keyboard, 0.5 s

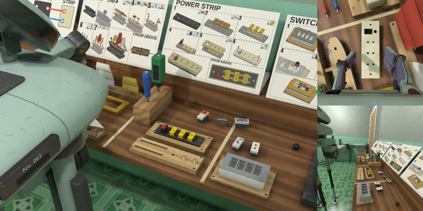R -380 738 1291, -31 90 31, 71 0 71, 76. Base. Camera 795, -1 55 84, 100 1 0

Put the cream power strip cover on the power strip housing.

> a10 f28 w11
